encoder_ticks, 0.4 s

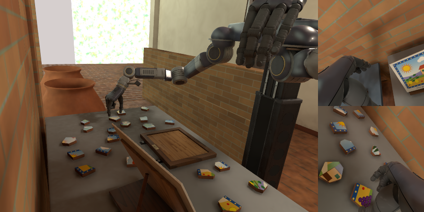R joints 62 59 -69 60 80 -63 -48, 572 -396 47, 0 0 -100, 84 54 0, 41, tips 15 8 125, 15 85 125, 6 43 74, -10 40 66, -22 40 59. L joints 81 103 -43 98 81 -109 44, 402 410 443, 0 0 -100, -87 -50 0, 96, tips 15 12 123, 21 -106 124, 4 -106 125, -13 -107 122, -28 -104 102. Torso joints 581. Base. Camera 696 745 475, -30 -90 -32, -95 30 6
2752,2721,1261,2727,2953,1330,1507,41,15,8,125,15,85,125,6,43,74,-10,40,66,-22,40,59,2975,3220,1560,3165,2975,805,2552,96,15,12,123,21,-106,124,4,-106,125,-13,-107,122,-28,-104,102,581,0,0,2048

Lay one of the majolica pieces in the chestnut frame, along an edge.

2755,2718,1261,2727,2952,1331,1504,41,15,10,125,15,83,125,6,43,74,-10,40,66,-22,40,59,2974,3220,1559,3165,2975,805,2552,96,15,12,123,21,-106,124,4,-106,125,-13,-107,122,-28,-104,102,581,0,0,2048
